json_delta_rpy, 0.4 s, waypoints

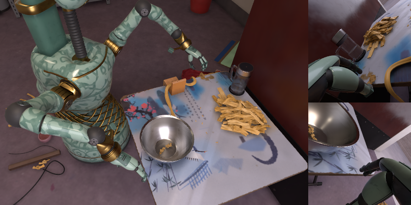R 428 -285 63, 0 0 -100, 100 0 0, 81, tips 13 -10 103, 18 89 104, 3 90 105. L 455 348 46, 26 -6 -96, -96 8 -26, 35, tips 20 -28 103, 18 -74 106, 3 -76 105. Camera 625 -537 789, -27 59 -76, 90 43 1

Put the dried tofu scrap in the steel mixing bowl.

{"right": {"position": {"x": 0.0, "y": -0.2, "z": -0.3}, "rotation": {"roll": -0.1, "pitch": 0.0, "yaw": 0.0}, "thumb": {"thumb_x": -0.1, "thumb_y": 0.0, "thumb_z": 0.0}}, "left": {"position": {"x": -3.1, "y": 12.2, "z": -4.7}, "rotation": {"roll": -2.3, "pitch": -14.4, "yaw": -6.4}, "grip": 0.40, "thumb": {"thumb_x": -6.6, "thumb_y": 11.7, "thumb_z": 1.3}, "index": {"index_x": 0.0, "index_y": 14.6, "index_z": -0.1}, "middle": {"middle_x": 0.0, "middle_y": 18.2, "middle_z": 0.1}}}
